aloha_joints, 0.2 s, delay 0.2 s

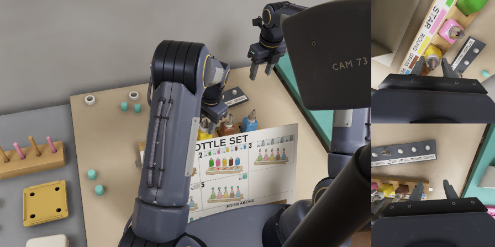R joints 4 48 -2 65 -20 67 -7, 597 -277 182, -1 0 -100, 19 -98 0, 52. L joints -36 60 -10 83 -11 49 158, 481 -53 113, 0 0 -100, 87 49 0, 44. Torso joints 572. Base. Camera -133 235 951, 59 -21 -78, -28 -96 5
[-0.637, 1.043, -0.173, 1.442, -0.199, 0.853, 2.763, 0.40, 0.062, 0.834, -0.029, 1.141, -0.356, 1.165, -0.127, 0.47, 0.572, 0.000, 0.000, 0.000]

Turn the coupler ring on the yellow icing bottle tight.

[-0.636, 1.046, -0.172, 1.433, -0.199, 0.863, 2.760, 0.00, 0.062, 0.834, -0.029, 1.141, -0.356, 1.165, -0.127, 0.47, 0.572, 0.000, 0.000, 0.000]
